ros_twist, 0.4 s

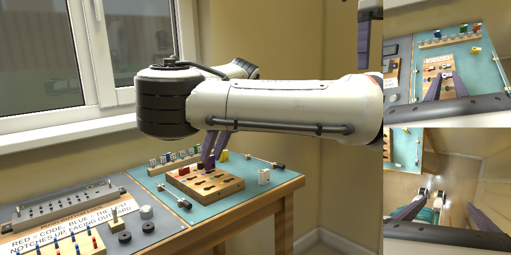R 304 -205 1145, 0 0 -100, 0 -100 0, 128. L 528 219 929, 50 4 -86, 0 -100 -4, 33. Base. Camera -37 627 1174, 83 -52 -22, -55 -83 -9

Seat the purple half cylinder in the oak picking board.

right_twist: {linear: {x: 0.000, y: 0.000, z: 0.000}, angular: {x: 0.00, y: 0.00, z: 0.00}}
right_gripper: {position: 0.128}
left_twist: {linear: {x: 0.000, y: -0.003, z: -0.005}, angular: {x: 0.00, y: 0.00, z: 0.00}}
left_gripper: {position: 0.000}
cmd_vel: {linear: {x: 0.000, y: 0.000}, angular: {z: 0.000}}
